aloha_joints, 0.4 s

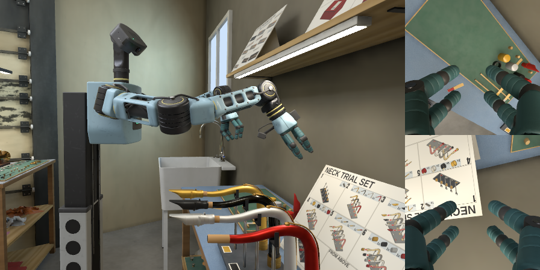R joints 76 41 -61 73 53 -76 -55, 697 -306 311, 57 -9 -82, 15 99 0, 37, tips 18 -27 131, 19 27 131, -19 27 131, -19 -26 131. L joints 85 49 -72 99 -100 91 7, 548 205 315, 27 -7 -96, 72 -65 25, 31, tips 19 24 131, 19 -24 131, -19 -23 131, -19 23 131. Torso joints 824. Base. Camera 347 -1263 427, 3 100 -7, 100 -3 1
[1.489, 0.854, -1.263, 1.731, -1.751, 1.591, 0.124, 0.28, 0.019, 0.024, 0.131, 0.019, -0.024, 0.131, -0.019, -0.023, 0.131, -0.019, 0.023, 0.131, 1.326, 0.716, -1.066, 1.268, 0.931, -1.324, -0.959, 0.33, 0.018, -0.027, 0.131, 0.019, 0.027, 0.131, -0.019, 0.027, 0.131, -0.019, -0.026, 0.131, 0.824, 0.000, 0.000, 0.000]

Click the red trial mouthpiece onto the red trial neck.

[1.490, 0.849, -1.264, 1.729, -1.753, 1.593, 0.126, 0.28, 0.019, 0.024, 0.131, 0.019, -0.024, 0.131, -0.019, -0.024, 0.131, -0.019, 0.023, 0.131, 1.325, 0.718, -1.065, 1.267, 0.933, -1.321, -0.961, 0.33, 0.018, -0.026, 0.131, 0.019, 0.026, 0.131, -0.019, 0.027, 0.131, -0.019, -0.026, 0.131, 0.824, 0.002, 0.043, 0.170]
